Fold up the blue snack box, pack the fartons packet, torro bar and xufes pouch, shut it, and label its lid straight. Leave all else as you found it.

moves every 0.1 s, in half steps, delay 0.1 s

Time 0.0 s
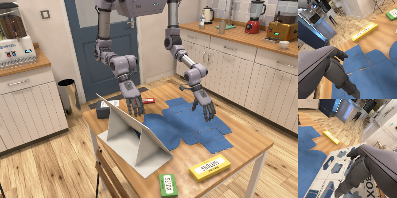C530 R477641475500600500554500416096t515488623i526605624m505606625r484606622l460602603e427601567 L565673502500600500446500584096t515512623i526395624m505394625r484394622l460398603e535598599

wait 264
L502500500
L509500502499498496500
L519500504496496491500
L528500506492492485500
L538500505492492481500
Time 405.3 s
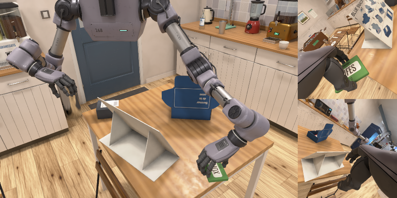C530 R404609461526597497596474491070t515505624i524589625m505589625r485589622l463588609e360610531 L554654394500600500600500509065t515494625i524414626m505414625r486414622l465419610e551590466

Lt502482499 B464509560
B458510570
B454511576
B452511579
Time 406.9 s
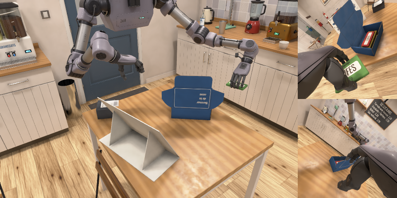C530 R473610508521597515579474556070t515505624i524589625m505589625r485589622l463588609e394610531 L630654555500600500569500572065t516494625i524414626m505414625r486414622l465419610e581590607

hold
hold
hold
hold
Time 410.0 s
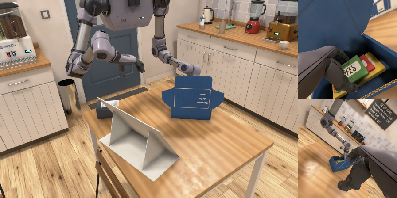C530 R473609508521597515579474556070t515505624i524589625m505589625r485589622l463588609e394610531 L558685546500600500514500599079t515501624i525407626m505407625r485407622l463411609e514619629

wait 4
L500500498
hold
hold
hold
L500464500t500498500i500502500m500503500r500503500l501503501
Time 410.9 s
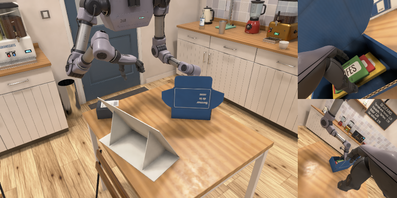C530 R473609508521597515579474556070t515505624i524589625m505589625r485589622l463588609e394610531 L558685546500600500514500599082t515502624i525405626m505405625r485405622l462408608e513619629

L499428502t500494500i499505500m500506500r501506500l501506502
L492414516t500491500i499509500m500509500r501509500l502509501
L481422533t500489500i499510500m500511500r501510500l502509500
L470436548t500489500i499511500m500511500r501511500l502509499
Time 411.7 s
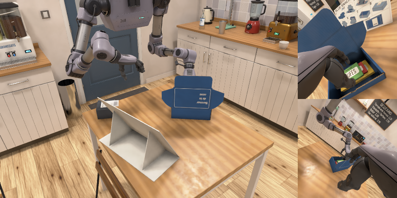C530 R473609508521597515579474556070t515505624i524589625m505589625r485589622l463588609e394610531 L552663556500600500514500599045t515484625i523424626m505424625r487424622l466426609e507617642

Lt500497500i499506500m500505500r500505500l501503500
Lt500496500
Lt500498499i500504499
Lt500499500i500501500 B500505496
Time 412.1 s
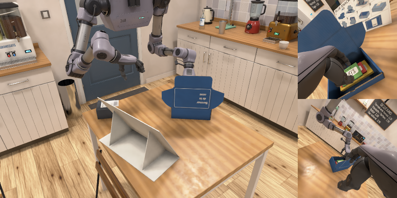C530 R473609508521597515579474556070t515505624i524589625m505589625r485589622l463588609e394610531 L552663557500600500514500599029t515476625i522432626m505432625r487431622l467431609e507617642

Lt500499500 B499513489
Li500499500 B498523482
Lt500499500 B498533474
L502500501 B498542468
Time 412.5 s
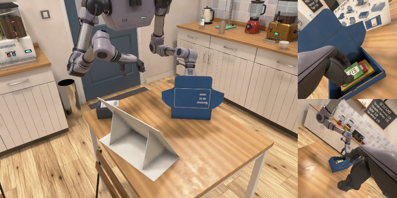C530 R474609510521597514580474554070t515505624i524589625m505589625r485589622l463588609e396610535 L554663557500600500517500599027t515474624i522433626m505433625r487432622l467431609e512617644

B497550461
B497556456
B497562451
B497567448
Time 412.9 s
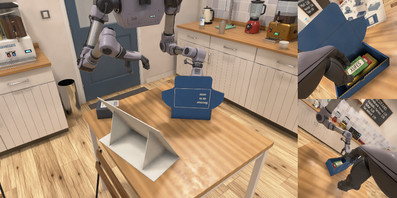C530 R481609521523597512585474545070t515505624i524589625m505589625r485589622l463588609e406610554 L565663558500600500527500596026t515474624i522433625m505433625r487432622l467431609e533617649

B497572444
B497573443
B497573443
B497573443
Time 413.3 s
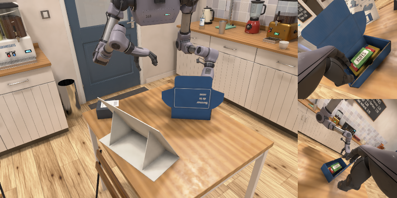C530 R493609534525597508591474531070t515505624i524589625m505589625r485589622l463588609e424610579 L582663559500600500542500591026t515474624i522433625m505433625r487432622l467431609e563617653

B497569446
B497565449
B497561452
B497555457
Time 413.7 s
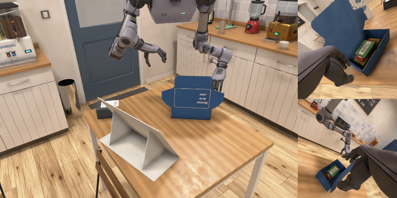C530 R507609546526597504595474517070t515505624i524589625m505589625r485589622l463588609e445610601 L599663556500600500556500583026t515474624i522433625m505433625r487432622l467431609e595617652

B498547463
B498539470
B498530476
B498520484
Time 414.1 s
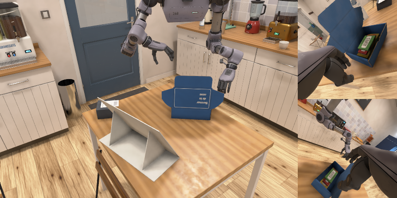C530 R518609552526597501596474506070t515505624i524589625m505589625r485589622l463588609e462610614 L610663552500600500564500576026t515474624i522433625m505433625r487432622l467431609e617617649

B499509492
hold
hold
hold
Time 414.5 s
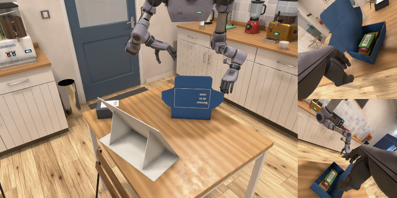C530 R521609554526597501597474503070t515505624i524589625m505589625r485589622l463588609e467610617 L613663551500600500567500574026t515474624i522433625m505433625r487432622l467431609e623617647

hold
hold
hold
R498504492513506495500t500503500i500497500m500497500r500498500l501496500 L496472482511500512500
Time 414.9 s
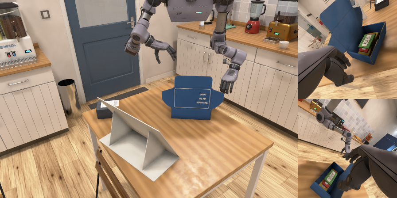C530 R520609554526597501597474503070t515505624i524589625m505589625r485589622l463588609e467610617 L613663551500600500567500575026t515474624i522433625m505433625r487432622l467431609e623617647

R496508484528514487500t500507500i499493500m500494500r501494500l501493500 L489444463520500524500
R495510479533516484500t500510500i499490500m500491500r501491500l502491500 L490426449525500529500
R493512481533516484500t500512500i499489500m500489500r501489500l502490500 L487428454528500530500
R494512483533516484500t500511500i499489500m500489500r501489500l502490500 L488428458528500530500
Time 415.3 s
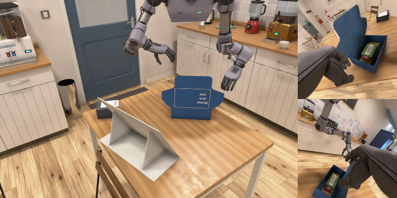C530 R520611552534593515594467490055t515512624i524581625m505582625r486582622l465580609e465609616 L610652545485598514567500575026t515474624i522433625m505433625r487432622l467431609e631618637

R495512481533518484500t500510500i499489500m500489500r501489500 L489428453526500531500
R496512482533518484500t500509500i500495500m500493500r500495500l501495500 L487432454526500531500
R494514483535518483500t500502500i500495500m500495500r500495500l501496500 L486440456528500532500
R494514483536516485500t500502500i500497500m500496500r500496500 L483454461528500532500
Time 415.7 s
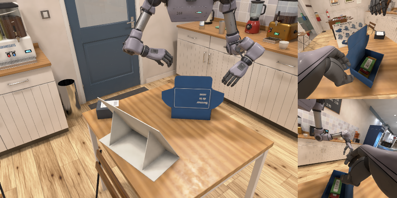C530 R520613549547582532587461470032t515524624i523571625m505570625r487571622l467571609e464608615 L607638537465588531567500574026t515474624i522433625m505433625r487432622l467431609e643616619

R494514483534516486500t500501500i500498500m500499500 L483470465526500531500
R494512485533516484500t501512497i500494498m500497499 L485484473526500531500
R494514485533518484500t500501500i500499500m500499500 L487494480526500531500
R494514485533518484500t500504499i500498500 L488498482526500531500
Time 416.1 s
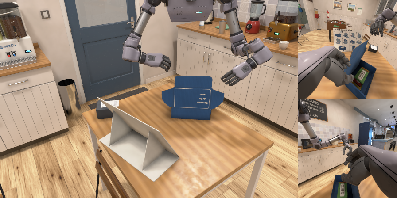C530 R519615546560567544578462451022t516529623i522566624m505567625r487567622l467569609e464608614 L603632531447571547567501574026t515474624i522433625m505433625r487432622l467431609e647613606

R494514485533516484500t500509498i500495499m500497499 L486502483525500529500
R495514487534516486500t500498501i500501501m500500501 L483504481525500529500
R497514486534516486500 L483506481525500529500
R497516488533518484500m500502501 L484508483527500529500
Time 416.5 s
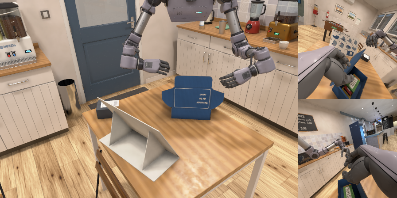C530 R518617543572548550568468434018t515532623i522564625m505566625r487567622l467569609e465608614 L599631528435548558567502574026t515474624i522433625m505433625r487432622l467431609e646612599

R497516488533518484500i500502500 L482508484527500529500
R498514490534516486500 L482508484525498529500
R497516488534516486500 L482510484525498529500
R499522486533516484500 L482510486525500529500
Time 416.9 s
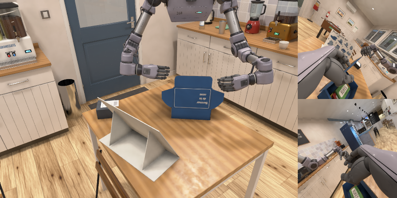C530 R518619540582527550556479420025t515527624i522567625m505567625r487567622l467569609e465609616 L595632524427522565566502575026t515474624i522433625m505433625r487432622l467431609e642610592

R501534479533516484500 L480508486523500527500
R509556469533518484500 L488506491514500517500
R516574465530516487500 L497502497505500505500
R515556476520510491500
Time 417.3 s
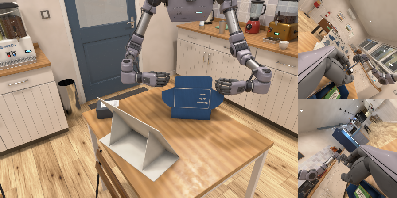C530 R519628535590505544544494410026t515527624i522568625m505567625r487567622l467569609e470611616 L592632522425501566566502575026t515474624i522433625m505433625r487432622l467431609e638608585

R506520490
hold
hold
R526500496 L478500503
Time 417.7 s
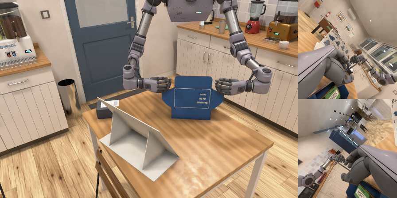C530 R521632533591500542542498409026t515527624i522568625m505567625r487567622l467569609e474612613 L592632522425501566566502575026t515474624i522433625m505433625r487432622l467431609e638608585

R552500492 L452500507
R568500490 L439500510
R562500492 L447500508
R539498493 L466500504
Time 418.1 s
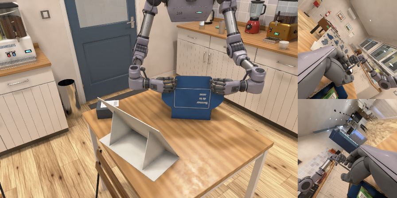C530 R531633532591500542542498409026t515527624i522568625m505567625r487567622l467569609e481615612 L583632524425501566566502575026t515474624i522433625m505433625r487432622l467431609e634610587

L486500501
R500500500
Rt500502500i500498500m500498500r500498500l500499500 Lt500498500i500501500m500502500r500502500l500502500
Rt500505500i500495500m500495500r500495500l501495500 Lt500495500i500504500m500505500r500505500l501505500
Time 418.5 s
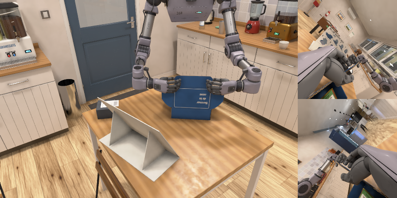C530 R534632531591501542542498409026t515527624i522568625m505567625r487567622l467569609e485616612 L580632524425501566566502575026t515474624i522433625m505433625r487432622l467431609e631611588

Rt500505500m500495500 Lt500495500m500505500r500505500
R500500500t500505500i499495500m500495500r500495500l501495500 Lt500495500i500504500m500505500r500505500l501505500
Rt500504500i499495500m500495500r500495500l501495500 Lt500496500i500504500m500505500r500505500l501505500
Rt500504500i499495500m500495500r500495500l501495500 Lt500496500i500504500m500505500r500505500l501505500
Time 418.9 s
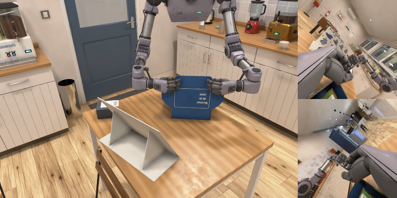C530 R534632531591501542542498409015t515532624i522562626m505562625r488562622l469563609e485616612 L580632524425501566566502575016t515469624i522437625m505438625r488438622l469437609e631611588

Rt500504500i499494500m500494500r500495500l501495500 Lt500496500i500505500m500505500r500505500l501505500
Rt500505500i499494500m500494500r500495500l501495500 Lt500495500i500505500m500505500r500506500l501505500
Rt500505500i499494500m500499500r500495500l501495500 Lt500497500i500505500m500505500r500506500l501505500
Rt500507498i500496499m500497499r501494500l501494500 Lt500500499i500505500m500503500r501506500l501505500
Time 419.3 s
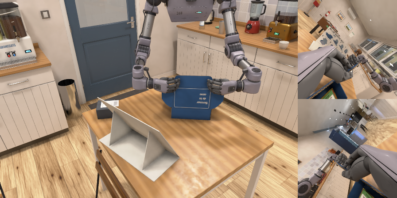C530 R534632531591501541541498409007t515535625i521556626m505557626r488556622l470557609e485616612 L580632524425501566566502575007t515466625i521443625m505444626r488444622l470443609e631611588

Rt502520492i499490496m500494497 Lt500500499i500505500m500501499l501504500
Rt504532484i499484492m500491495r500495498 Lt500496499i500503500m500502499r500501499
Rt505534482i499482491m500490494r501493497 Lt502483495i500505497m500505498r500503499l501503500
Rt504532483 Lt503469488i499511494m500508496r500504498
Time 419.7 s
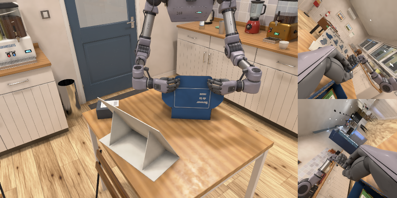C530 R534632531591501541541498409002t515538624i521555626m505557626r489553622l471552609e485616612 L580632524425501566566502575006t515467625i521446626m505446625r489449622l471448609e631611588

R500500502496498501500t504530485m500489495 L500500500496500501500t505462482i499516492m500510495
R500500508484498504500 L499498506484502504500m500511494r500504498
R502498516470496505500i498481491 L501498512468502505500m500512494
R503498520463496507500 L502498518461502507500t504465483
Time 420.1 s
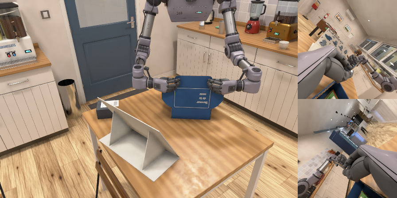C530 R534632531592505539539492408002t515539623i521556625m505557625r489552622l471552609e485616613 L580632525425505566566508575003t515464624i521447625m505445626r489450621l471450609e631611589

R505500519459496508500 L503500520458502506500
R505500519459496508500 L502500518460504505500
R505500519461494507500 L502500518460504505500
R505502519461494507500 L502502518460504505500t504466483i499517492r500501500
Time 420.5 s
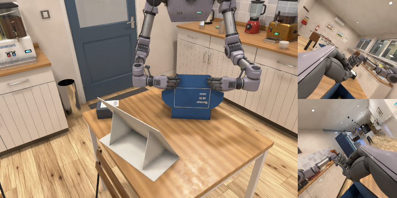C530 R535633535591520535540468414002t516539623i521556625m505556625r489550621l471552609e483616617 L581632528424520561564532570003t515464624i521446625m505446625r489452620l471450609e632613592

R505502519459496508500 L502502518458504506500
R504502518459496508500 L502504518458504506500
R506504517459494508500 L502504518458504506500r500501500
R504504518459494510500r500499500 L502506518458504504500
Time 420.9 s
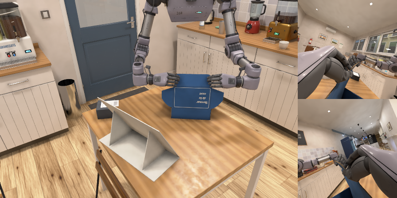C530 R535634538590533527542447426002t516539623i521556625m505555625r489548621l471552609e483616620 L581633531422533553562553558003t516464624i521446625m505446625r489453620l471450609e634614596

R505506519459496510500 L502508518458504504500
R505508521459496510500 L503508520458504504500
R505508521457496510500i498479490r500501500 L503510520458504504500r500502499
R505510519457496510500 L503512520458504504500
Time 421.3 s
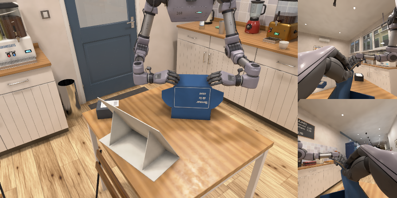C530 R536635542589544516545430444002t516539623i521557626m505555625r489548621l471552609e482616624 L582635535421544542560570540002t516464624i521446625m505447625r489454620l471450609e635615599

R504510518459496510500 L502512518458502504500
R503512514459496510500t502530485i498480491m500491496r500497499 L501512514457502502500
R505512513460496512500 L501514512457502502500
R505512511460496512500 L500514510457502502500
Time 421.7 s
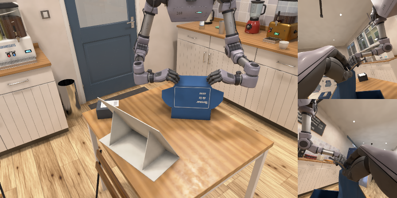C530 R536638545587550502548419466002t516538623i521556626m505555625r489548621l471552609e481616627 L582638538418551528556581518002t516464624i521446625m505447625r489455620l471450609e636616603

R502512510458498512500r500500499 L500516510458502504500
R502514508458498512500m500492496r500501500 L500516510457502502500t502466484
R501516506460498512500 L500516508457502502500
R501516506460498512500r500499500 L499518506455502502500
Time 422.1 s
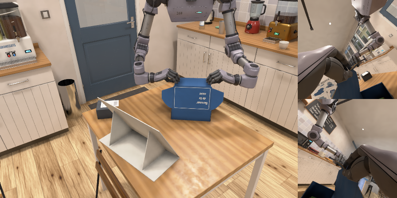C530 R536641547584553487552415490003t516538623i521556625m505555625r489547620l471552609e482616629 L583641540416553513553585494002t516464624i521446625m505447625r489455620l471450609e637616605

R501516504460498512500 L499518504457502502500
R500516502460498512500 L499518502457500502500
R502516501460498512500 L499518502457500502500
R502516501460500512500 L498518500459500501500
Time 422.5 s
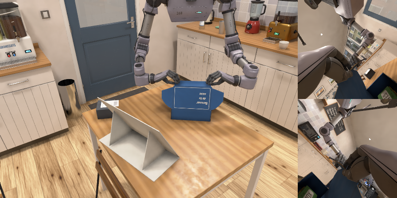C530 R536644547582550472555418515002t516538623i521556625m505555625r489547620l471552609e482616630 L583644540414551498549582469002t516464624i521445625m505447625r489455620l471450609e637616606

R502516500460500512500 L498518500457500502500
R501518498460500512500 L498518499457500502500
R501518496460500512500 L497518497457500502500
R501518496460502512500 L497518495457498502500
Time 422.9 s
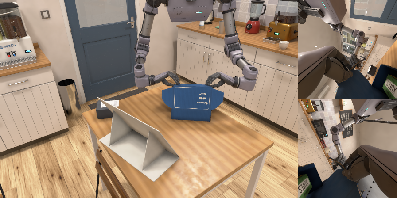C530 R536647546580544459559428537002t516538623i521556625m505555625r489547620l471552609e483617630 L583647540412544484545572447002t516464624i521446625m505447625r489455620l471450609e636616607

R501516494460502512500 L497518495457498502500
R501518494460502512500 L499518494457498502500
R500514492465502510500 L498516492463498500500
R501504496491502506500 L499504494489498498500
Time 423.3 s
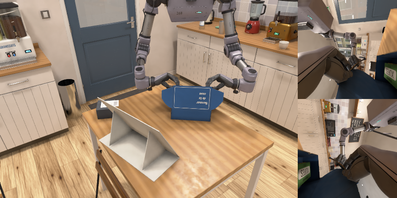C530 R536650545578533447561444556002t516538623i521556625m505555625r489547620l471552609e484617629 L582650538410534473543556429003t515464624i521446625m505447625r489455620l471450609e635616606

R502492500521502501500t501530485 L498492500519498493500
R502486501537504500500 L499486502535498490500
R502486501541504499500 L499486504538498489500
R502486501543502498500 L499488502541498490500t501467484
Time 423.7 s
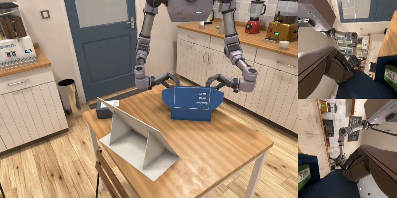C530 R536649546579539452561437548002t516538623i521556625m505555625r489547620l471552609e484617629 L582649539411539478544563436003t515464624i521446625m505447625r489455619l471450609e635616605

R502486501541502499500 L499488502539498491500
R502486500541502499500 L498486500541498490500
R502486500541502499500 L498486500538498489500
R501486498543502498500 L500486498538498489500
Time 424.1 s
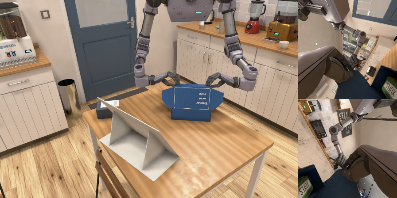C530 R536647547581547465558423528002t516538623i521556625m505555625r489547620l471552609e483617630 L582646540413548491547577456002t515464624i521446625m505447625r489455620l471450609e636616606

R501486498541500499500t500530486r500498499 L500488498539498491500
R501486498543500498500 L498488499541500490500
R501488498543500498500 L498488499540500488500
R501488496543500498500 L497490497540500488500
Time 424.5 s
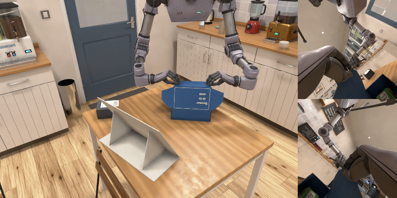C530 R536644547583552479554416505003t516538624i521556625m505555625r489548620l471552609e483616629 L582643540415552504550584479002t515464624i521446625m505447625r489454620l471450609e637616605

R501488494543500498500 L499490496541500490500
R501490494543500498500 L499490494541502490500
R501490494543498498500 L497492497540502488500
R501490494543498498500 L497492497540502488500
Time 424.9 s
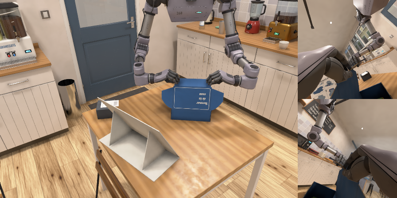C530 R536641546585552493550415481003t515538624i521555625m505555625r489548620l471552609e482616628 L582641539417552519554584502002t515464624i521446625m505446625r489453620l471450609e637616604

R501492494541498499500t500523490i499486494m500494498 L497494497539502491500t501475490i499512495m500508496r500502499
R501496496527498500500t500508497i500495498m500498499r500499500 L498498499527502492500t500491498i500504499m500503499r500501500
R502500500513498503500t500499500i500501500m500501500r500501500 Lt500501500i500499500m500499500r500499500
Rl500501500 Ll500499500
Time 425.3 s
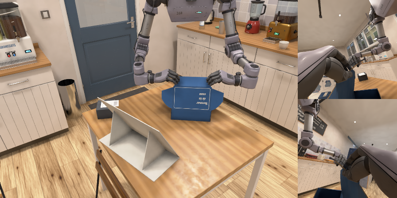C530 R536639546587550504548420464004t516536624i521555625m505555625r489548620l471552609e482616627 L582639538419550530557580520004t515465625i521446625m505446625r489453620l471450609e636616603

Ri500501500m500502500r500501500l500502500 Lt500500499i500499500r500499500l500498500
Rt500501499i500502500m500502500r500501500 Lt500500499i500499500m500498500r500499500
Rt500499499i500504500m500504500r500503500l499504500 Lt500502499i500497500m500496500r500497500l499496500
Rt499494499i501509500m500507500r499512501l498508500 Lt500506500i501492500m500492500r499489501l499497499
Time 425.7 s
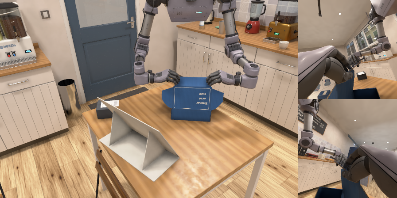C530 R536639546586551505549421463008t516534624i521557625m505557625r489550620l471554609e482616627 L582639539420551531558579520007t515466624i521444625m505445625r489451620l471448609e636616603

Rt499492500m500508500r498517502l498512500 Lt500508500i501488500m500491500r498482502l497486500
Rt499494500r499513501 Lt500504501r499485501l498489500
Rt500498501l499506500 Lt500501500i501493500r499492501
Rr500501500 Li500499500r500499500l499496500
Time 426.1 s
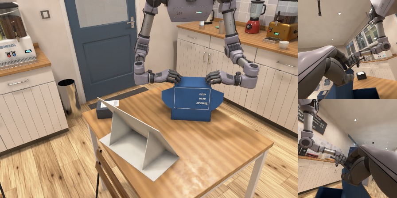C530 R536639546586551506550421463023t515527623i522566625m505565625r488566621l468565609e482616627 L582639539420551531558579520024t515473624i522433625m505436625r488434621l468436609e636616603

R496500499 L504500499i500502500
R476500504 L524500496
R456500506 L544500494i500502500
R445502509 L555500491
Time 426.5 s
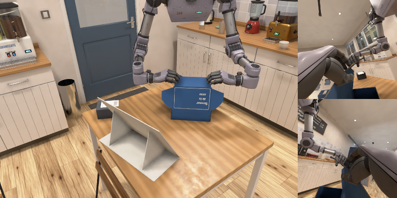C530 R533639546586551506550421463023t515528624i522566625m505565625r488566622l468566609e481616627 L585639538420551531558579520023t515472624i522433625m505435625r488434621l468434609e637615603

R447502508 L553500492i500501500
R468500505 L534500496
R486500503
hold
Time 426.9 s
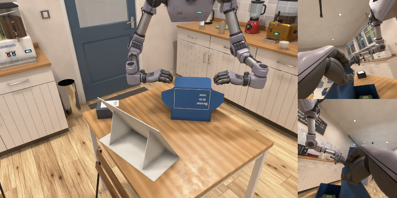C530 R525639547586551505550421463023t515528624i522566625m505566625r488566622l468566609e472613628 L594639537420551531558579520022t515472624i522434625m505435625r488434621l468434609e644613601

hold
hold
hold
R490498484509512502500t500496500i500503500m500504500r500504500l499504500 L506498482507488496500t500504500i500496500m500495500r500496500l499496500
R479496470515524505500t500493500i501507500m500507500r499507500l498507500 L512496464514474490500t500508500i501492500m500492500r499492500l498492500
